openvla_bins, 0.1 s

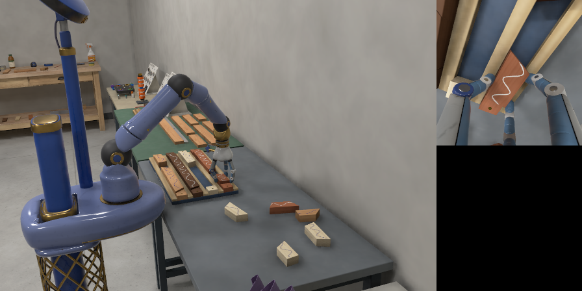R 26 141 1944, 5 94 33, 95 -15 28, 60, tips 0 -37 151, 33 20 151, -33 20 151. Base. Camera 807, -3 -95 -32

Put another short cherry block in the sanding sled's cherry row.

128 129 128 128 128 128 81 128 128 128 128 128 128 128 128 128 128 128 128
